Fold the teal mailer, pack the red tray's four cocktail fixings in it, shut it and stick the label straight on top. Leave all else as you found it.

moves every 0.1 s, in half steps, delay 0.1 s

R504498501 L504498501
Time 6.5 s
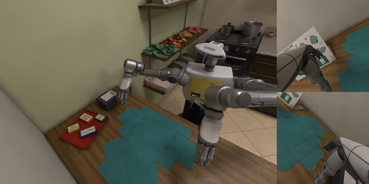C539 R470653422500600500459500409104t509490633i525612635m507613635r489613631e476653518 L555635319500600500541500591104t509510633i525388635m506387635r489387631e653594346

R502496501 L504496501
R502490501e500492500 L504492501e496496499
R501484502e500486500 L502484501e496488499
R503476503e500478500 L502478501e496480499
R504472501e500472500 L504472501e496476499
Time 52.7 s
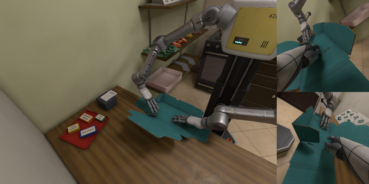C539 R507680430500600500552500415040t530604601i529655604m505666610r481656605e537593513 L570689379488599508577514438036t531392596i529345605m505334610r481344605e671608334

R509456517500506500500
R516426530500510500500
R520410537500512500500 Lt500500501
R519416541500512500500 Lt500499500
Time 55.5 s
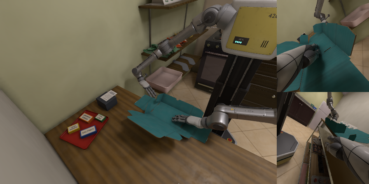C539 R509702484515596475548471417040t530604601i529655604m505666610r481656605e549604518 L570689379489599508577514437037t531393598i529345605m504335611r481344605e671608334

R468498459 Lt497509511
R478498470 Lt497511513m503521518
R489498482 Lt497510511m503520517
R497496495500500500500 Lt497513513
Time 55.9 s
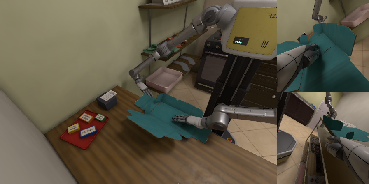C539 R504702477515596475548471417040t530604601i529655604m505666610r481656605e545604510 L570689379488599509577514437037t531393598i529345605m504336612r481344605e671608334

R502498501 Lt496514514m503520517
Lt496515515
Lt497513514m503519516
R502496499 Lt496516517
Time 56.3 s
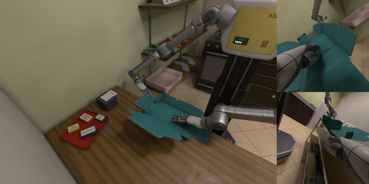C539 R504702477515596475548471417040t530604601i529655604m505666610r481656605e545604509 L570689379489599508577514438039t531396599i529345605m505336612r481344605e671608334

R495478494e496486520 Lt497509512
R488452486500498500500 Lt498508510m503518515
R482428476501496502500 Lt498507509
R482416468501494502500 Lt498509510m503517515
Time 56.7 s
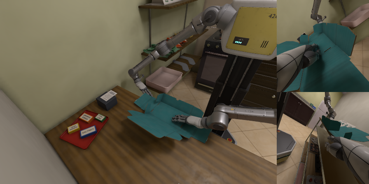C539 R502696475515596475549471418040t530604601i529655604m505666610r481656605e545600517 L570689379489599508577514438038t531394598i529345605m505335611r481344605e671608334

R489412461503492503500
R495414453505490504500 Lt498508510
R506418443507488504500e482452526
R517424436505488504500 Lt498507509
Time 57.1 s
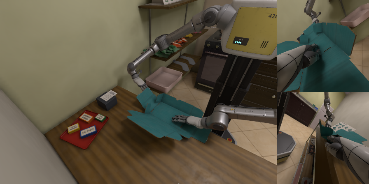C539 R499679467513597480555476420039t530604601i529655605m505664612r481656605e543590525 L570689379489599508577514438038t531394597i529345605m505335610r481344605e671608334

R531436432503488503500m499503497 Lt498506507
R546450430503490503500m499503496 Lt499505507
R553464434503492503500
R555476441501494502500m500503496 Lt499503505m502518517
